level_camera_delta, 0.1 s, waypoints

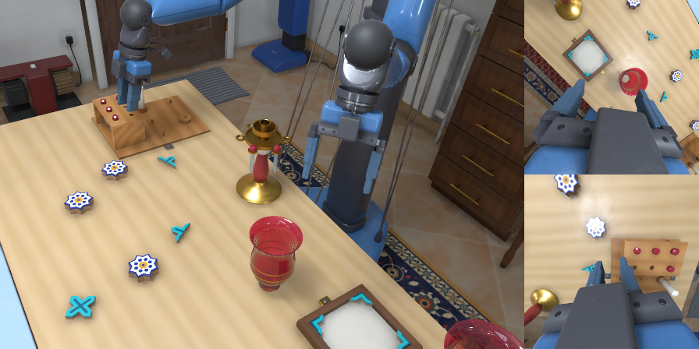R -290 679 1055, -16 97 -16, -71 -1 70, 30. L 167 528 630, -10 94 -33, -96 0 28, 94. Base. Camera 843, 5 64 76, 100 -7 0

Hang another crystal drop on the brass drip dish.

R452516534498520501500 L500500500 B500500500
